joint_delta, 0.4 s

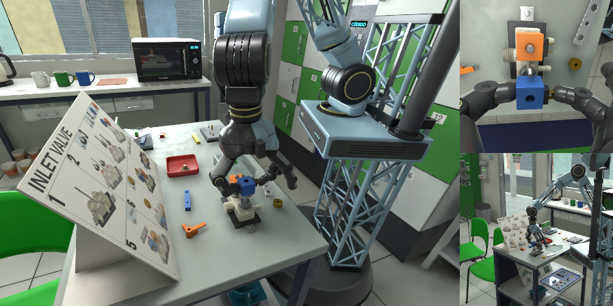R joints -9 33 51 116 -28 52 -127, 407 418 96, -10 -5 -99, -92 -38 12, 42, tips 0 -35 158, 30 94 176, 0 30 160, -30 94 176. Torso joints 492. Camera 445 834 427, 2 -86 -50, -100 -4 2

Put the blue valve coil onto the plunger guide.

R494508493503491490506485t500504498i500500500m500493498r500500500
